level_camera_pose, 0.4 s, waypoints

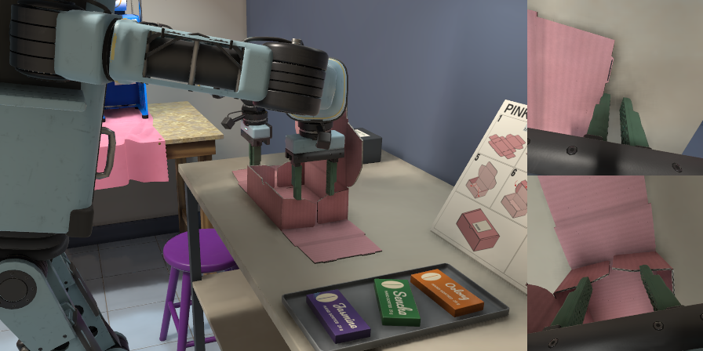R 100 413 1080, 0 100 0, -94 0 -33, 63. L -29 481 1461, -1 100 2, -34 -2 94, 15. Base. Camera 494, 0 33 94, 100 1 0
R525603520500600500406500467063 L493620615499600502466498594015 B500500500

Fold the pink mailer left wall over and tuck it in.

R525606520500600500406500467064 L495613611504599487467513593016
